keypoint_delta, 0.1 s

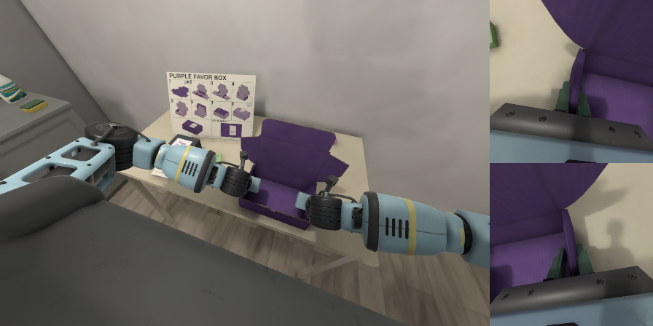R 234 540 278, 20 81 55, 94 0 -34, 21. L 21 542 365, 22 80 55, 93 -1 -37, 9. Base. Head 20 50. Camera 574, 0 76 65, 100 0 0

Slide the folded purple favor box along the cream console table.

R510525495506496504498496507 L498509500497498504505498501 B500500500
